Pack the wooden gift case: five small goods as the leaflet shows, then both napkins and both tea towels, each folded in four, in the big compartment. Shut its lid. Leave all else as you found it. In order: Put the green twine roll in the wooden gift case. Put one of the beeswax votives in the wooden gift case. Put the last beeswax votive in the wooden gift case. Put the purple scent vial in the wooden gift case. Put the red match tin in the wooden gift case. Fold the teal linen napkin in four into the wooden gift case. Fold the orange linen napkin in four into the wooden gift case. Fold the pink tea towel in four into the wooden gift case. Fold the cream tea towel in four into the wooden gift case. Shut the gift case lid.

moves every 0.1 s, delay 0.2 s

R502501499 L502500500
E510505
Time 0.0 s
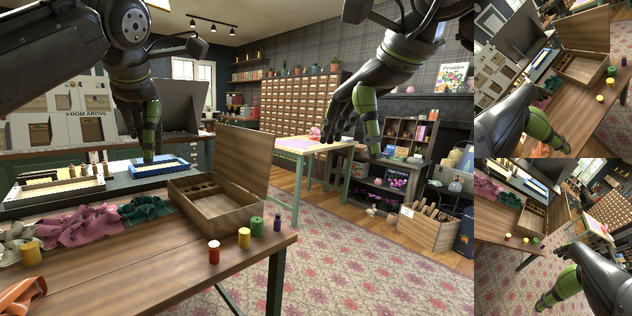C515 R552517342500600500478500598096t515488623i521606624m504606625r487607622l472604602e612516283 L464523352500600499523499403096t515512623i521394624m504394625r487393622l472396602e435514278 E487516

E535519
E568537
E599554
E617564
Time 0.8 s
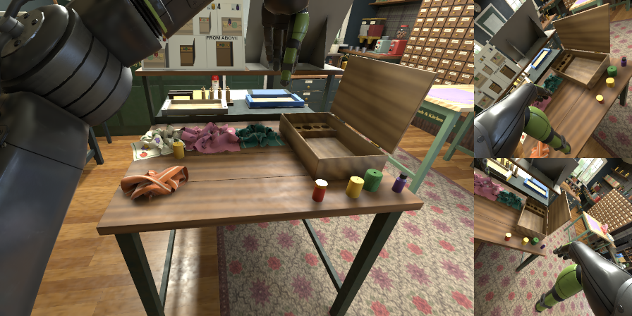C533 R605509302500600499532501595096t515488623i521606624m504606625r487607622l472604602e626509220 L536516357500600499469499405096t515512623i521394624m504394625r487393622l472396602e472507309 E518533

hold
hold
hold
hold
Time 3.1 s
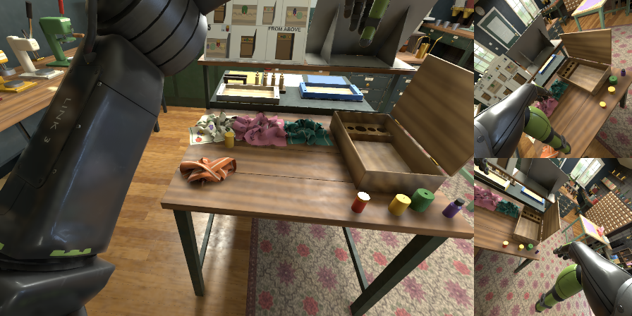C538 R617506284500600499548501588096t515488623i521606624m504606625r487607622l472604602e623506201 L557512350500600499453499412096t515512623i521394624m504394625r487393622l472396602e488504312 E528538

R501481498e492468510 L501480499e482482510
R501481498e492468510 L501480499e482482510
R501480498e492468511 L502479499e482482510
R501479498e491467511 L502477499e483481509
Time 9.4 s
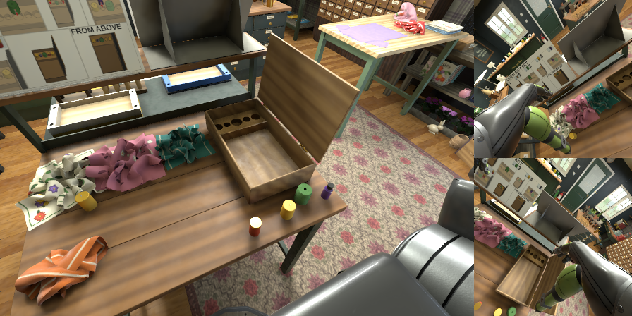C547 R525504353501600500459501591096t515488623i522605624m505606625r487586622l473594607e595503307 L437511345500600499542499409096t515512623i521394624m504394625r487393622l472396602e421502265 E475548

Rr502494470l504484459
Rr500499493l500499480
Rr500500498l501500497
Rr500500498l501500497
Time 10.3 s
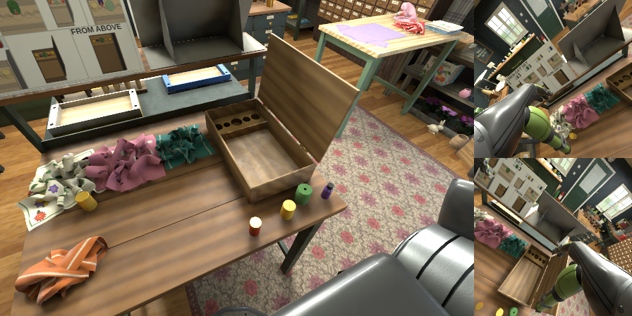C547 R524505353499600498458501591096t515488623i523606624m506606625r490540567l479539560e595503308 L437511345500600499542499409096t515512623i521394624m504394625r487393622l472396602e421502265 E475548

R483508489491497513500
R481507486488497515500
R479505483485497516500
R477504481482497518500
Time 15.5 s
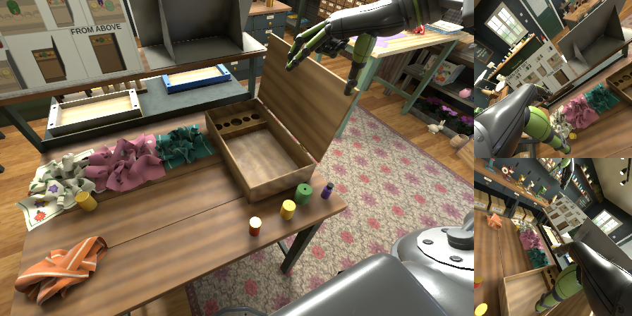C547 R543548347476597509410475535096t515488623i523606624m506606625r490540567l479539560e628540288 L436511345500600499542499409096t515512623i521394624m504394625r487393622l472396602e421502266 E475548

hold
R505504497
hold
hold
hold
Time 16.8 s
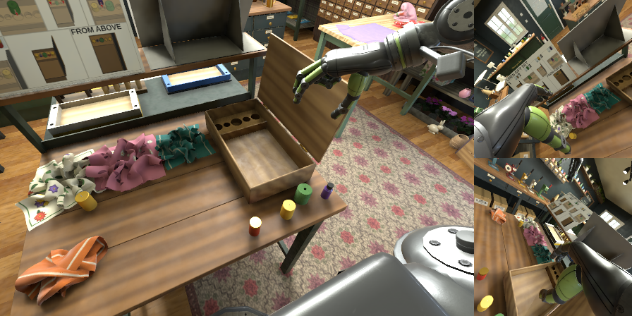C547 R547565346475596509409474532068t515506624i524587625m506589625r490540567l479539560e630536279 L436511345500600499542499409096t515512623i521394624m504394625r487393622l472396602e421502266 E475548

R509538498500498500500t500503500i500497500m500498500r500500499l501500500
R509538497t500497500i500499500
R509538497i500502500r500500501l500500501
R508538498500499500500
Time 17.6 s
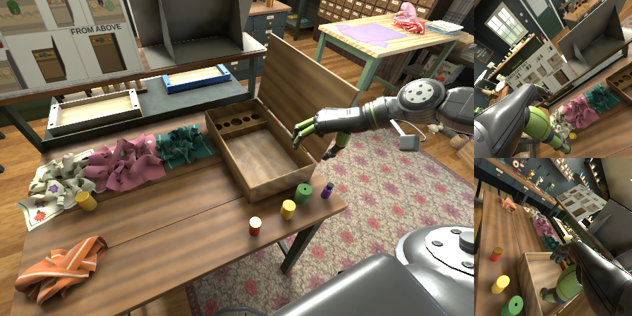C547 R551597344475596508408474529062t515508624i523585625m506585625r490540566l479539560e631538278 L436511345500600499542499409096t515512623i521394624m504394625r487393622l472396602e421502266 E475548

R509538498500499500500
R508537498
R507531498500499500500
R506522498
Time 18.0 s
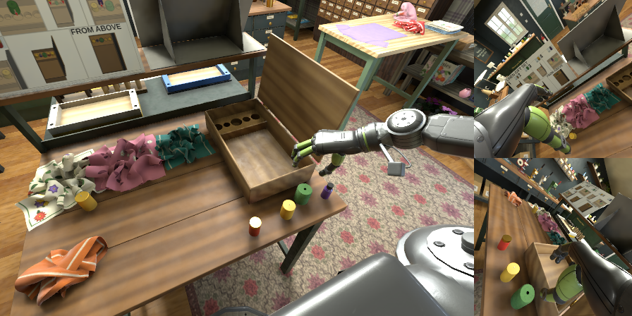C547 R554613343475596508408473527062t515508624i524585625m506585625r490540566l479539560e631542281 L436511345500600499542499409096t515512623i521394624m504394625r487393622l472396602e421502266 E475548

R504512499
hold
hold
hold
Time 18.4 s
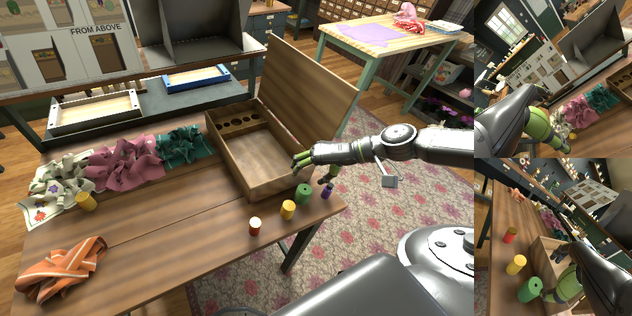C547 R555620343474596508407473527062t515508624i524585625m506585625r490540566l479539560e630544283 L436511345500600499542499409096t515512623i521394624m504394625r487393622l472396602e421502266 E475548

R503503500
R503506500
R503508499
R502508499
R502508499
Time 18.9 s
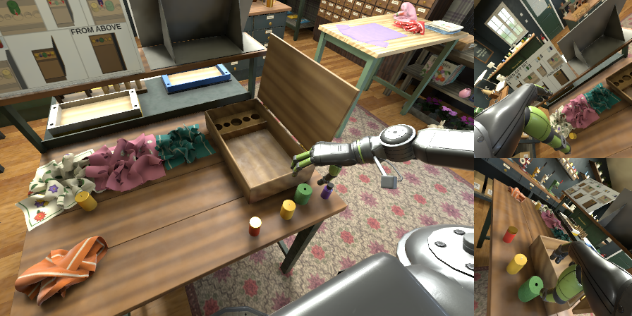C547 R555621343475596508407473527062t515508624i524585625m506585625r490540566l479539560e630545284 L436511345500600499542499409096t515512623i521394624m504394625r487393622l472396602e421502266 E475548

R502508499
R503507499
R503507499
R502508499
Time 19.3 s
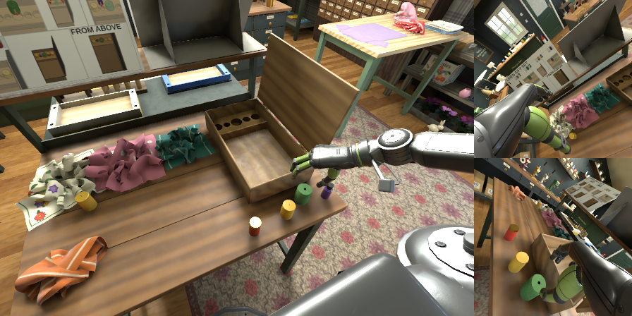C547 R556624343474596508407473527062t515508624i524585625m506585625r490540566l479539560e630545285 L436511345500600499542499409096t515512623i521394624m504394625r487393622l472396602e421502266 E475548

R502508499
R503508500500500499500
R503508500
R503508499
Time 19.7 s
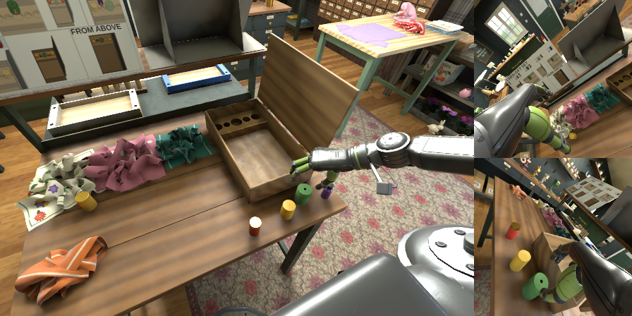C547 R556626343475596508407474527062t515508624i524585625m506585625r490540566l479539560e629546285 L436511345500600499542499409096t515512623i521394624m504394625r487393622l472396602e421502266 E475548

R502508499
R502508499
R502508499
R503508499
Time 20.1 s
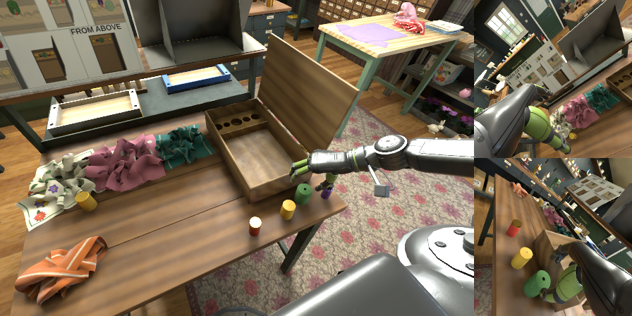C547 R556629343475597508407474527062t515508624i524585625m506585625r490540566l479539560e629547287 L436511345500600499542499409096t515512623i521394624m504394625r487393622l472396602e421502266 E475548

R503508499
R503508499
R502508499
R502508499
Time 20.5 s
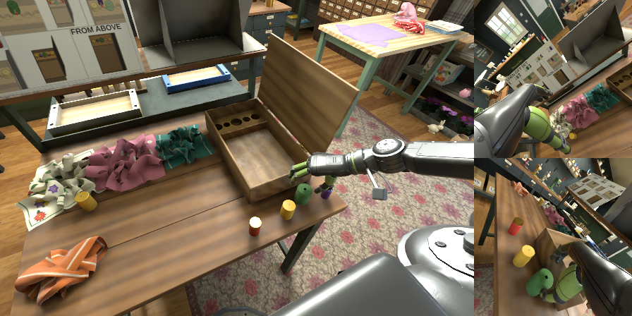C547 R556631343475597507407474527062t515508624i524585625m506585625r490540566l479539560e629548287 L436511345500600499542499409096t515512623i521394624m504394625r487393622l472396602e421502266 E475548

R503508499
R503508499
R502508499
R502508499
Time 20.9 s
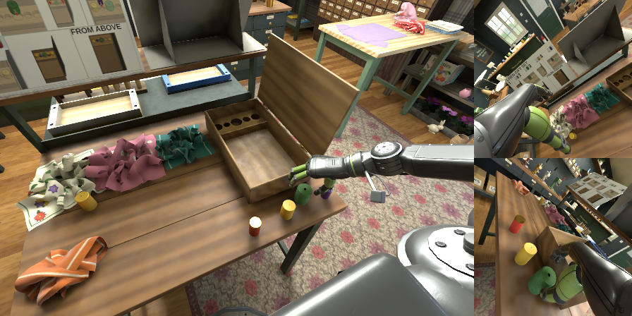C547 R556633342475597508407474527062t515508624i524585625m506585625r490540566l479539560e628549288 L436511345500600499542499409096t515512623i521394624m504394625r487393622l472396602e421502266 E475548

R502508499
R503508499
R503509499
R502509499
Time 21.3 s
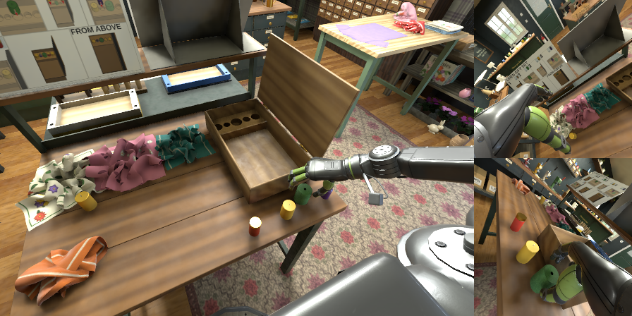C547 R556636342475597508407474527062t515508624i524585625m506585625r490540566l479539560e628550290 L436511345500600499542499409096t515512623i521394624m504394625r487393622l472396602e421502266 E475548

R502508499
R502508499
R502507499
hold
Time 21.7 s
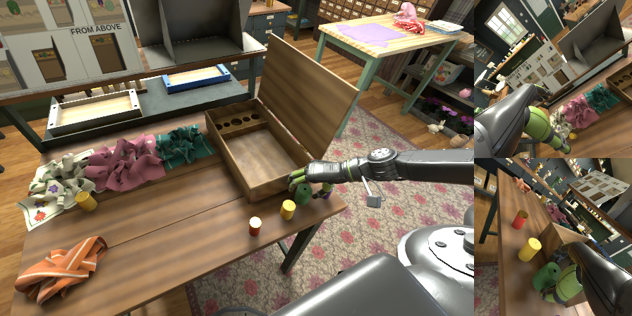C547 R556638342475597508407474526062t515508624i524585625m506585625r490540566l479539560e628551291 L436511345500600499542499409096t515512623i521394624m504394625r487393622l472396602e421502266 E475548

R502503500
hold
hold
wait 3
R501502500
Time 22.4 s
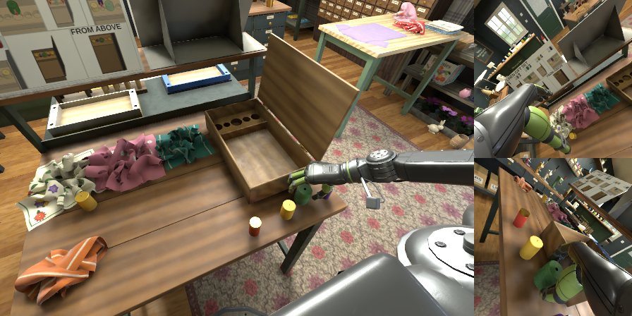C547 R556640342476597508407475526062t515508624i524585625m506585625r490540566l479539560e627551291 L436511345500600499542499409096t515512623i521394624m504394625r487393622l472396602e421502266 E475548

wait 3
Rt500505500i500495500m501495500
hold
Rt500505500i500495500m500495500
Rt500504500i500495500m500495500
Rt500504500i500495500m500495500
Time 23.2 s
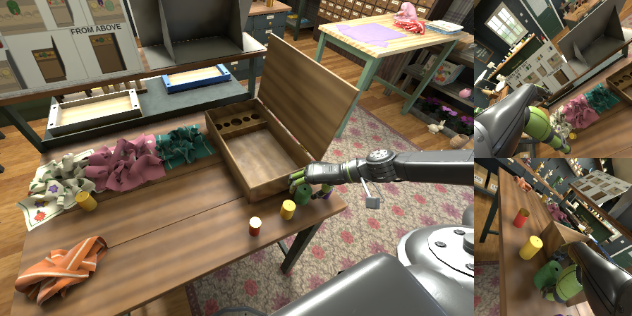C547 R556640342476597508407475526054t515512624i524581625m507581625r490540566l479539560e627551291 L436511345500600499542499409096t515512623i521394624m504394625r487393622l472396602e421502266 E475548

Rt500504500i500495500m500495500
Rt500504500i500495500m500495500
Rt500504500i500495500m500495500
Rt500499500i500498500m500499500
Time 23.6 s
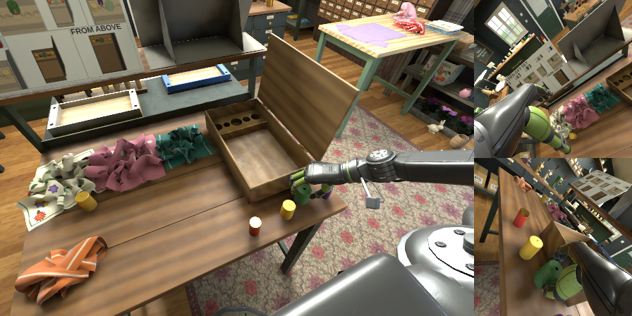C547 R556640342476597508407475526044t515516624i524575625m506575625r490540566l479539560e627551291 L436511345500600499542499409096t515512623i521394624m504394625r487393622l472396602e421502266 E475548

Rt500505499m500498499r500500499l500500499
R501502499t501511498i500496499m500496498r500500497l500500497
Rt501516498i499494499m500493498l501500497
Rr500500497
Rt501515498i499492499m500492499r500500497l501501498
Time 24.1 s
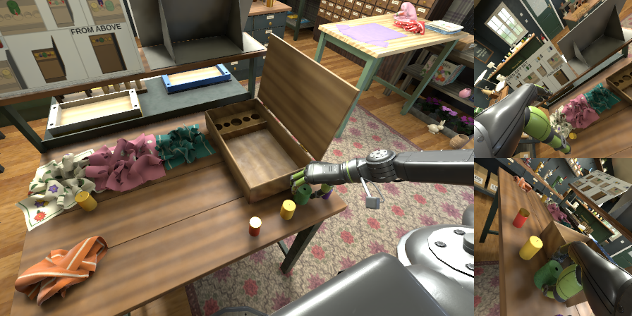C547 R556640342476597508407475526041t515517624i524573626m506574625r490540565l478539559e627551292 L436511345500600499542499409096t515512623i521394624m504394625r487393622l472396602e421502266 E475548

Rm499492498r500500497l501500498
Rr500500497l500500498
Rr500500497l500500498
hold
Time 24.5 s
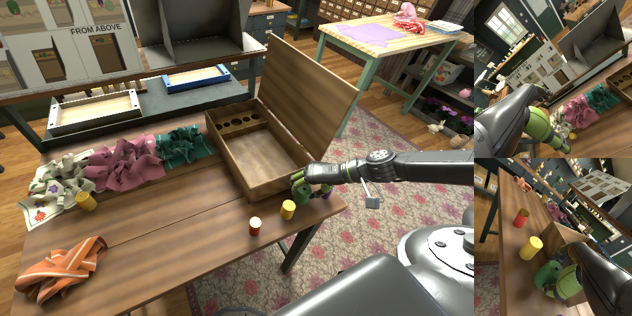C547 R556640342476597508407475526040t515518624i524572626m506573625r491540561l479540555e627551291 L436511345500600499542499409096t515512623i521394624m504394625r487393622l472396602e421502266 E475548

Rr500501498l500501498
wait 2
Rr499501499l500501499
R502501500e502503496 Le493502497
R502495500
R502487500500501500500t500515497r500501499l500500499
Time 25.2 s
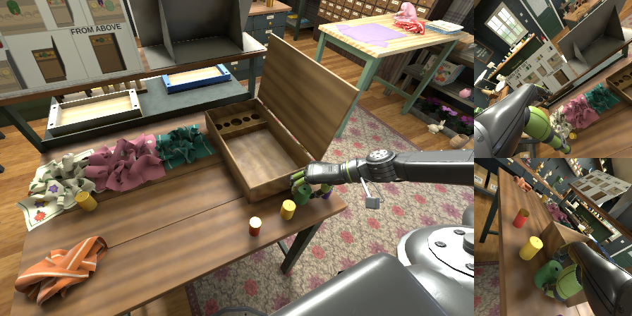C547 R556640342476597508407475526040t515518624i524572626m506573625r490541557l479541552e627551291 L436511345500600499542499409096t515512623i521394624m504394625r487393622l472396602e421502266 E475548

R503478498499502500500
R502469498500503500500
R502464499500503500500
R502464500500503501500
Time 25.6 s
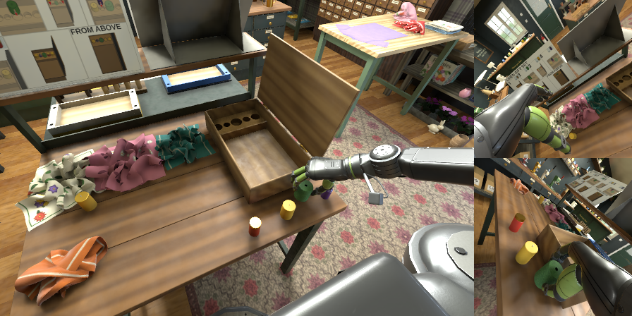C547 R556633342475597507408474529040t515518624i524572626m506573625r490542556l478542551e629550287 L436511345500600499542499409096t515512623i521394624m504394625r487393622l472396602e421503266 E475548

R500466502499505501500
R497470503499507500500
R493480507500510500500
R491491510500514500500
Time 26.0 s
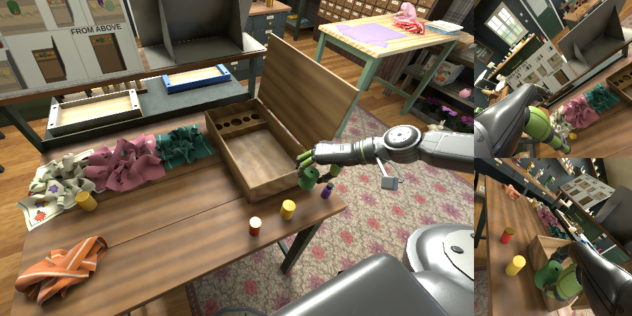C547 R556617343476597509410474534040t514518624i524572626m506573625r490542556l478542551e631545279 L436511345500600499542499409096t515512623i521394624m504394625r487393622l472396602e421503266 E475548

R490497510500514500500e496492510
R491499509500513500500e496490511
R492499509500512501500e494487514
R492499507500510501500e494491514
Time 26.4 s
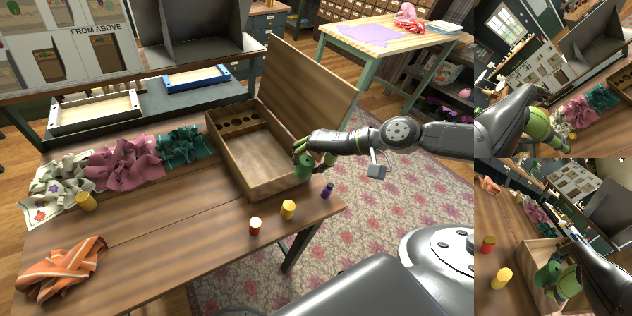C547 R551611347479597513417475550040t514518624i524572626m506573625r490542556l478542551e631542280 L436511345500600499542499409096t515512623i521394624m504394625r487393622l472396602e421503266 E475548

R491499506500509501500e496500512
R493499507500509501500
R492500509499511501500
R488499512500514500500
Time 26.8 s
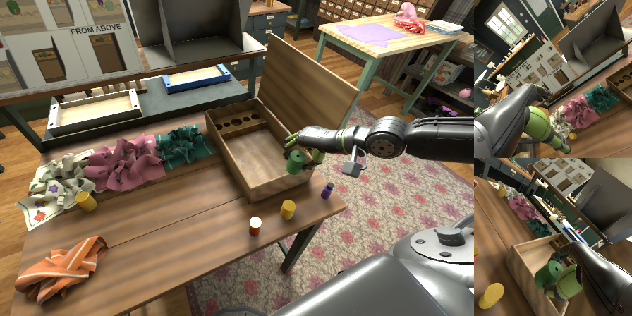C547 R545610350480597516425475562040t514518624i524572626m506573625r490542556l478542551e629539285 L436511345500600499542499409096t515512623i521394624m504394625r487393622l472396602e421503266 E475548

R485498514501516500500
R484498515501517500500
R483499518500515500500
R483499523500513501500t502515497i499493498m501494498r500501500
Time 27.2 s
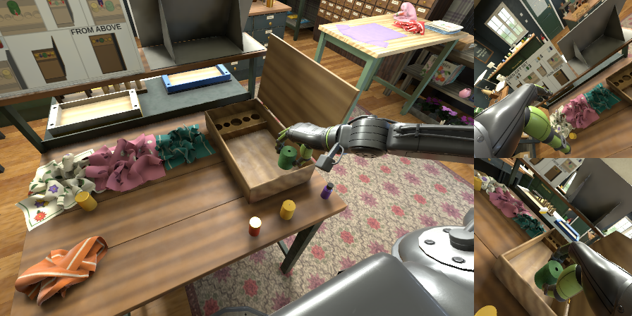C547 R540610355484597519439475575040t514518624i524572626m506573625r490542556l478542551e627547291 L436511345500600499542499409096t515512623i521394624m504394625r487393622l472396602e421503266 E475548

R484501528500509500500
R485502532500505500500
R487502533500503500500
R487502534501503500500
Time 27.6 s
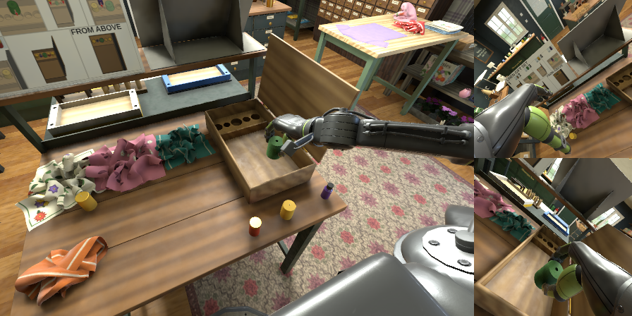C547 R532609365487597522454475585040t515518624i524572625m507573625r490543556l478542551e621557302 L437511345500600499542499409096t515512623i521394624m504394625r487393622l472396602e421503266 E475548

R486502534501503500500
R487502534
R487501535500502500500
R487502535500503500500e470509524
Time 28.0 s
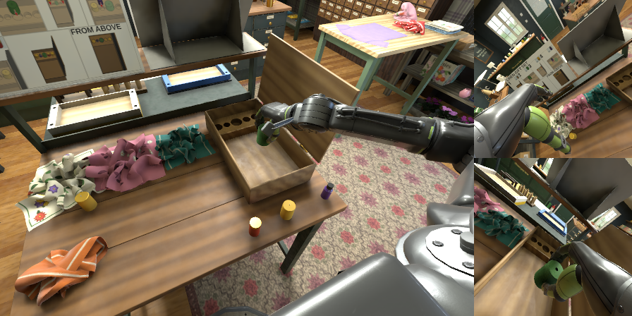C547 R526610379489597522458475587040t515518624i524572625m507573625r490543556l478542551e612565312 L437511345500600499542499409096t515512623i521394624m504394625r487393622l472396602e421503266 E475548

R486502534501503501500
R487502534501503501500
R487501534501503500500
R487501534501503500500
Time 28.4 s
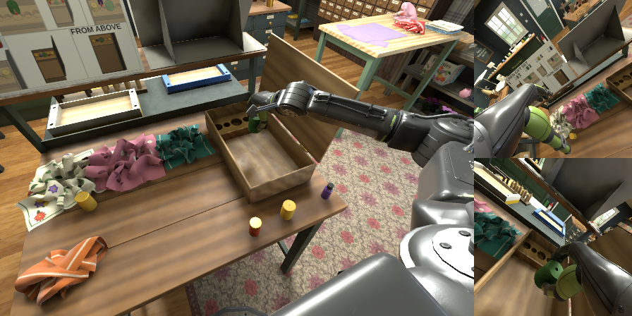C547 R520611394489597523461475589040t515518624i524572625m507573625r490543556l478542551e602569320 L437511345500600499542499409096t515512623i521394624m504394625r487393622l472396602e421502265 E475548

R486501535
R486502535501502500500
R487503535501503500500
R487505533500504500500e457497515
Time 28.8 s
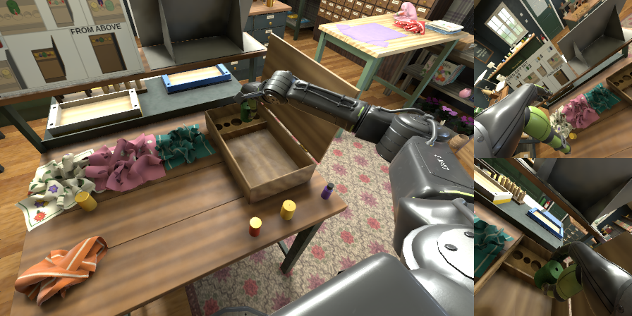C547 R513611409490597523464475590040t515518624i524572625m507573625r490543556l478542551e589571328 L437511345500600499542499409096t515512623i521394624m504394625r487393622l472396602e421502265 E475548

R489512529e460498511
R493524521e466505506
R497530512e474509502
R499525506
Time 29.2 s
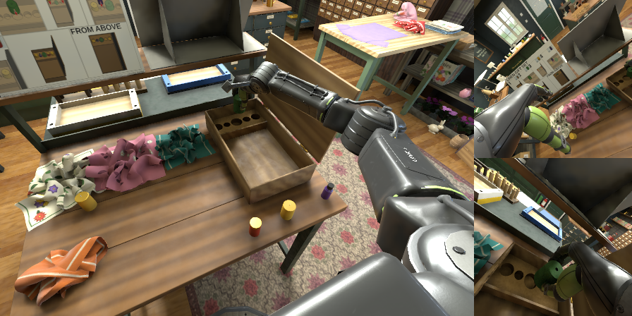C547 R507614423491597523468476591040t515518624i524572625m507573625r490543556l478542551e573571333 L437511345500600499542499409096t515512623i521394624m504394625r487393622l472396602e421502265 E475548

R501517503
R501508501
R502502500501501500500
hold
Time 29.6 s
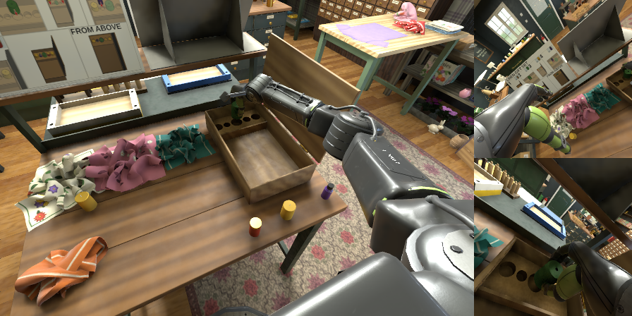C548 R506624427491597523468475591040t515518624i524572625m507573625r490543556l478542551e566575333 L437511345500600499542499409096t515512623i521394624m504394625r487393622l472396602e421502265 E475548

hold
hold
R502502500
R502505501
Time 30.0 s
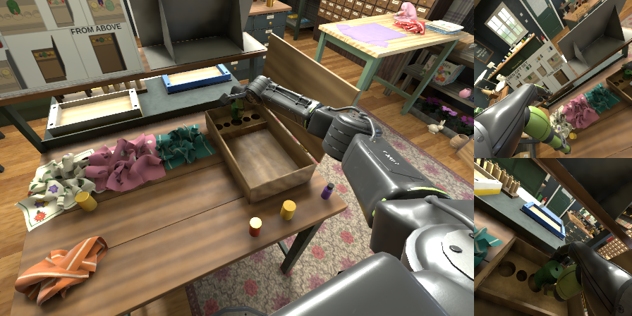C547 R506624427492597524469475591040t515518624i524572625m507573625r490543556l478542551e566575333 L437511345500600499542499409096t515512623i521394624m504394625r487393622l472396602e421502265 E475548

R501506501
R500506501
R500506501
R501506501
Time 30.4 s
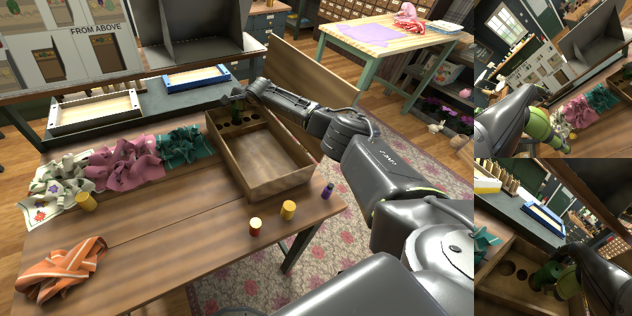C548 R506626428492597524469475591040t515518624i524572625m507573625r490543556l478542551e565576333 L437511345500600499542499409096t515512623i521394624m504394625r487393622l472396602e421502265 E475548

R501506501
R502506501t503515497m500494499
R501506500
R501506500501500501500
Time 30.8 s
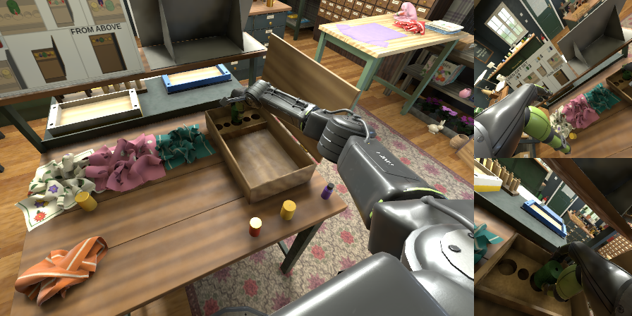C547 R506628428492597524469475591040t515518624i524572625m507573625r490543556l478542551e564577333 L437511345500600499542499409096t515512623i521394624m504394625r487393622l472396602e421502265 E475548

R501506500
R501506500
R501506500t500515498
R501507500
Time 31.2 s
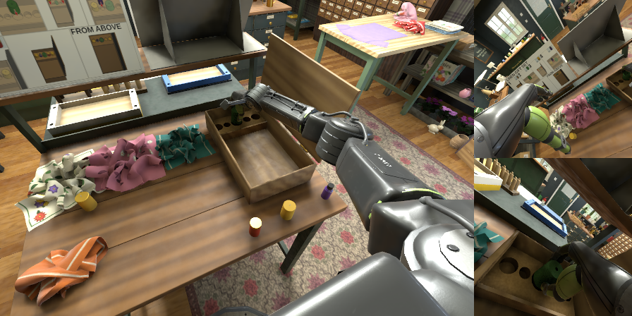C547 R506631428491596525469474591040t517518624i524572625m507573625r490543556l478542551e563578333 L437511345500600499542499409096t515512623i521394624m504394625r487393622l472396602e421502265 E475548

R501507500
R502507500
R501507499
R501506500
